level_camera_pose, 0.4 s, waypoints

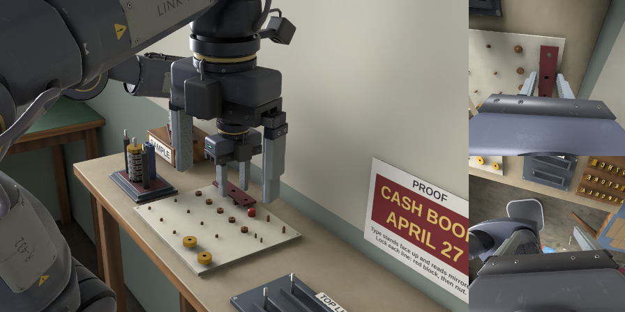R -9 268 555, 0 100 0, 78 0 -62, 110. L 0 543 1061, 0 100 0, 84 0 54, 41. Camera 567, 0 41 91, 100 0 0
R498567389500600500578500438110 L500636515500600500584500554041

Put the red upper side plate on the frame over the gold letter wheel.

L500636515500600500583500555001
